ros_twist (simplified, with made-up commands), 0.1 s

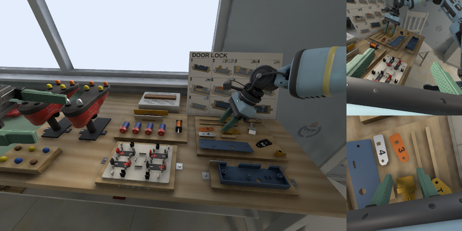R 605 -307 53, 14 39 -91, 95 -32 0, 47. L 495 168 250, 1 -96 -26, -100 -1 1, 110. Base. Camera 242 -19 398, 79 -18 -59, -22 -98 0

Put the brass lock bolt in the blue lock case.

right_twist: {linear: {x: 0.002, y: -0.006, z: -0.012}, angular: {x: 0.00, y: 0.00, z: 0.00}}
right_gripper: {position: 0.047}
left_twist: {linear: {x: 0.000, y: 0.000, z: 0.000}, angular: {x: 0.00, y: 0.00, z: 0.00}}
left_gripper: {position: 0.110}
cmd_vel: {linear: {x: 0.000, y: 0.000}, angular: {z: 0.00}}
